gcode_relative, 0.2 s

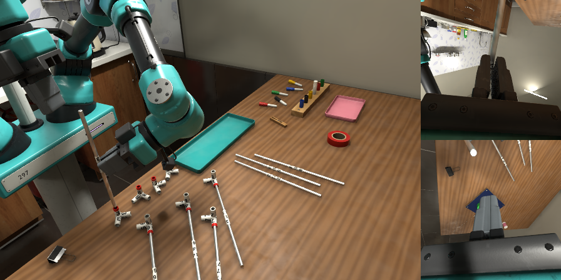R 576 -226 335, 29 3 -96, 90 34 28, 0. L 571 -161 156, -62 -66 -43, 72 -69 1, 7. Camera 1027 -473 533, -44 71 -55, 87 49 -8

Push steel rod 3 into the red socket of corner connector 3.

T1 G91 G1 X-9.2 Y25.2 Z-4.9 A-0.4 B4.8 C0.0 S0.0
T2 G91 G1 X-0.6 Y0.0 Z-3.1 A0.0 B0.0 C0.0 S0.0
